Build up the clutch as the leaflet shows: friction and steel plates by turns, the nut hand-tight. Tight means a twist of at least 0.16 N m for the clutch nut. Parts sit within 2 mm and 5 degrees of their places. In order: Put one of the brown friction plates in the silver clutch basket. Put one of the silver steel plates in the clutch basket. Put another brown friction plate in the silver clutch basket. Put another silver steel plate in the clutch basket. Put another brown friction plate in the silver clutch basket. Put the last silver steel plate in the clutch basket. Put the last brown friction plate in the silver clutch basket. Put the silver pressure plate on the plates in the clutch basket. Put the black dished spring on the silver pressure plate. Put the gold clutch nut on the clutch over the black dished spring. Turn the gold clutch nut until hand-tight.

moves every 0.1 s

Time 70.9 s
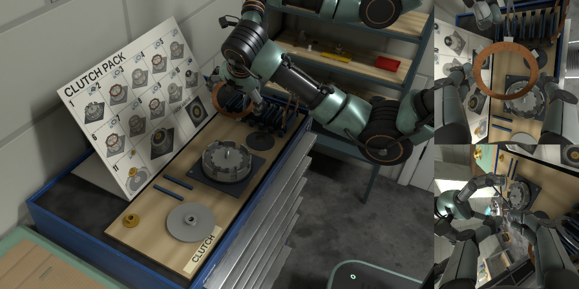C542 R519637475481555418496582556011t500485645i512514647m488514646e605605496 L513645453497587549583530453112t500566646i512435647m488438647e583624394

R518505527509490515500 L499506490493499499500i500511503
R519507528512486521500 L498512483488499499500
R520508529514484524500 L496519474482498498500
R520509530515484525500 L494523469479498498500
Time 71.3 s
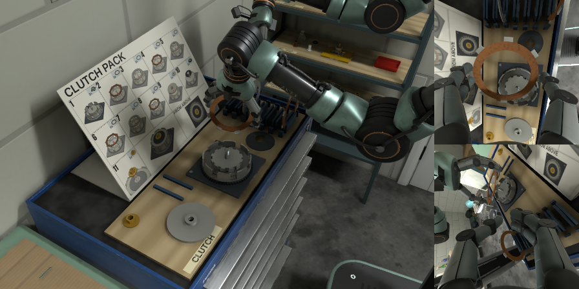C542 R526641488479563425461565565011t500485645i512514647m488514646e611611501 L511652445498595531585518450112t500566646i512435647m488438647e582623395

R520509530515484525500 L494524468478497498500
R519509528515483525500 L495524470479497498500
R517511525515483525500 L497523478484498498500
R515515521514484524500 L498522486489499499500
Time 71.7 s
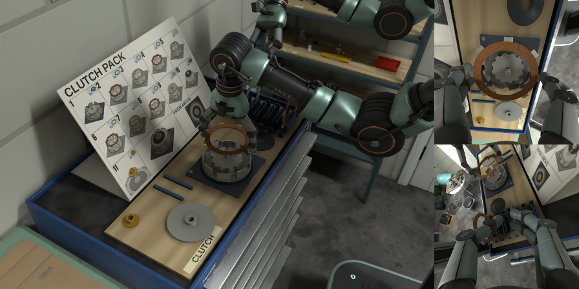C542 R533646499471569434428530563011t500485645i512514647m488514646e621617505 L509663433501600506587502450112t500566646i512435647m488438647e580621397

R512522515513485522500 L500520492
R507527508512487520500 L501515497498500500500
R504524503509491515500 L501510499
R502516500505495509500 L500504500
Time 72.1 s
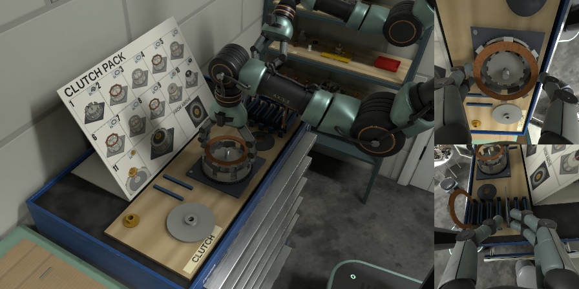C542 R536656503464571439415502552011t500485645i512514647m488514646e628622505 L509669432501600502587500450112t500566646i512435647m488438647e580621397

R501508499 L501501499
hold
hold
hold
R500501497 L501500500
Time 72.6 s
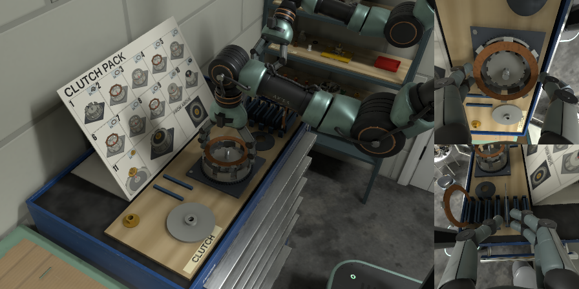C542 R536657503464571439414500551011t500485645i512514647m488514646e629622504 L509669432501600502587500450112t500566646i512435647m488438647e580621397

R498503495500499500500 L501502500501500500500
R496507491 L501503499502500499500
R495510489 L501504498
R496509489
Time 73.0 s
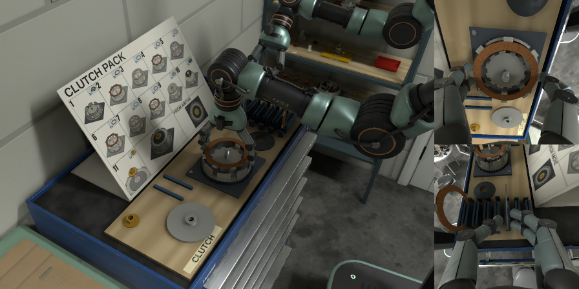C542 R533661499464571439414500551011t500485645i512514647m488514646e627622502 L509671432502600504587500450112t500566646i512435647m488438647e580621396

R497505492t500504500i500496500m500496500 Lt500492502i500509502m500503501
R499502496i500495500 Lt500497501i500503501m500501501
Rt500504500i500495500m500496500 Lt500501500i500499500m500499500
Rt500504500i500495500m500495500 L501499500t500502500i500498500m500498500
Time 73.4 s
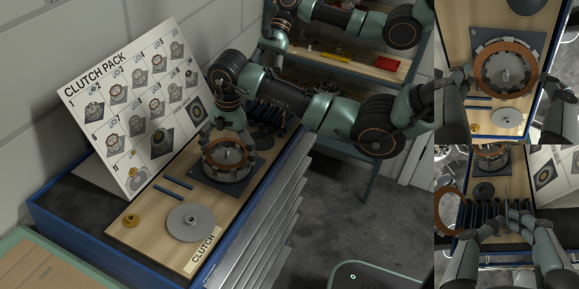C542 R533662498464571439414500551003t500489645i512509647m488510646e627622501 L509671432502600504587500450115t500568646i512433647m488438648e580621396

Rt500504500i500495500 Lt500503500i500497500m500496500
R501499499t500504500i500495500m500495500 Lt500503500
Rt500503498i500497498m500498499 Lm500496500
Rt500511494i500491495m500492496 Lm500497500
Rt500518490i500486492m500487493 Lm500497499
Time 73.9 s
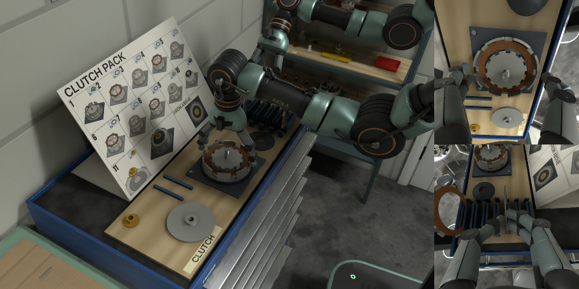C542 R533662498464571439414500551000t500492645i512506646m488507646e627622501 L509671432502600504587500450123t500571646i512430647m488432648e580621396

Rt500519489i500485492m500486492
Rt500519490m500486493
hold
Ri500485493
L502497499
L502494499
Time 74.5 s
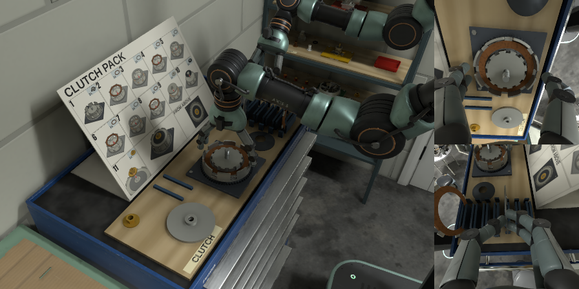C542 R533662498464571439414500551000t500493644i512506646m488506646e627622501 L509670432502600504587500450124t500571646i512430647m488430647e580621396

L501484500
R502497500 L501475500501500500500
R501491500 L501473499503500500500
R501485498499500500500 L501476498506500500500
